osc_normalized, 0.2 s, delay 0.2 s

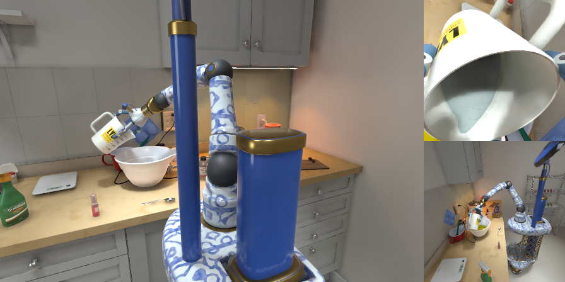R 591 278 282, 39 75 -53, 92 -32 22, 112, tips 0 -72 146, 51 30 147, -53 31 146. Base. Camera -542 294 497, 89 -38 -25, -39 -92 -1

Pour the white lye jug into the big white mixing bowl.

[0.003, -0.009, -0.007, 0.046, -0.013, -0.005, -0.37, 0.000, 0.000, 0.000, 0.000, 0.000, 0.000, 0.000, 0.000, 0.000, 0.000, 0.000, 0.000]
